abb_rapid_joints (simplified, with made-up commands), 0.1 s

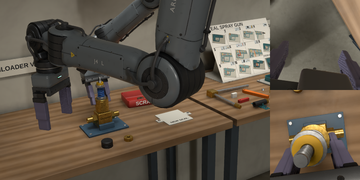R joints 41 11 17 20 -34 -81 55, 515 -313 959, -28 25 -93, 66 75 0, 50. L joints 6 -3 -20 95 -4 -102 24, 440 89 1072, 0 0 -100, 0 -100 0, 94. Torso joints 729. Base. Camera -50 794 1421, 34 -88 -33, -94 -34 -5
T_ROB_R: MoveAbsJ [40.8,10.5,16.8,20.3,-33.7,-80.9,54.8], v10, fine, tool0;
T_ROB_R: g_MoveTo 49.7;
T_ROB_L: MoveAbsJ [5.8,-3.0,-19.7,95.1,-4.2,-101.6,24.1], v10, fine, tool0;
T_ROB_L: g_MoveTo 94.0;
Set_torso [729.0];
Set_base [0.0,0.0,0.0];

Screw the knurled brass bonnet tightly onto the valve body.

T_ROB_R: MoveAbsJ [30.7,6.4,30.5,38.5,-39.7,-83.3,80.3], v800, fine, tool0;
T_ROB_R: g_MoveTo 39.7;
T_ROB_L: MoveAbsJ [5.8,-3.0,-19.7,95.1,-4.3,-101.6,24.1], v10, fine, tool0;
Set_base [0.0,0.1,0.0];
